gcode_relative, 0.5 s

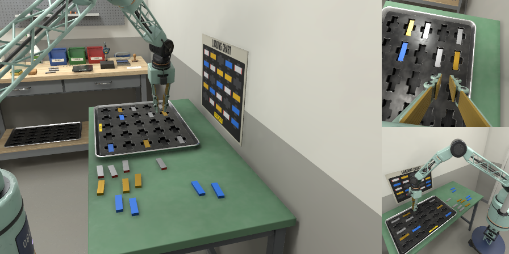R 673 766 84, 1 25 -97, 100 2 1, 26. Base. Camera 380 -812 651, 26 88 -39, 96 -28 0

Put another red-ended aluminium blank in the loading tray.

G91 G1 X-23.2 Y-116.6 Z-0.5 A-12.6 B-0.1 C0.9 S26.1
